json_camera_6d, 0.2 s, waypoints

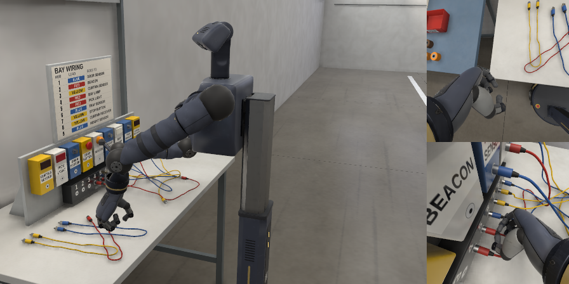R -492 187 1989, -54 82 20, 33 -1 94, 1, tips 17 35 106, 19 56 107, 6 44 67, -10 41 60, -22 40 54. L -272 246 1266, 40 75 53, 85 -51 9, 11, tips 17 -29 107, 18 -65 107, 7 -44 74, -10 -41 66, -21 -39 59. Base. Camera 803, 2 -96 -29
{"right": {"position": [-0.492, 0.187, 1.989], "rotation": [-0.777, -0.570, 0.267, 0.332, -0.010, 0.943], "gripper": 0.001, "thumb": [0.017, 0.035, 0.106], "index": [0.019, 0.056, 0.107], "middle": [0.006, 0.044, 0.067], "ring": [-0.010, 0.041, 0.060], "little": [-0.022, 0.040, 0.054]}, "left": {"position": [-0.272, 0.246, 1.266], "rotation": [-0.339, -0.421, 0.842, 0.853, -0.514, 0.086], "gripper": 0.011, "thumb": [0.017, -0.029, 0.107], "index": [0.018, -0.065, 0.107], "middle": [0.007, -0.044, 0.074], "ring": [-0.010, -0.041, 0.066], "little": [-0.021, -0.039, 0.059]}, "base": [0.000, 0.000, 0.000]}

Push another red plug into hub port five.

{"right": {"position": [-0.489, 0.188, 1.989], "rotation": [-0.778, -0.568, 0.267, 0.332, -0.010, 0.943], "gripper": 0.012, "thumb": [0.018, 0.028, 0.107], "index": [0.018, 0.067, 0.108], "middle": [0.006, 0.044, 0.074], "ring": [-0.010, 0.041, 0.062], "little": [-0.022, 0.040, 0.056]}, "left": {"position": [-0.310, 0.251, 1.302], "rotation": [-0.503, -0.444, 0.742, 0.826, -0.500, 0.260], "gripper": 0.011, "thumb": [0.017, -0.029, 0.106], "index": [0.017, -0.065, 0.107], "middle": [0.007, -0.044, 0.074], "ring": [-0.010, -0.041, 0.066], "little": [-0.021, -0.039, 0.059]}, "base": [0.000, 0.000, 0.000]}
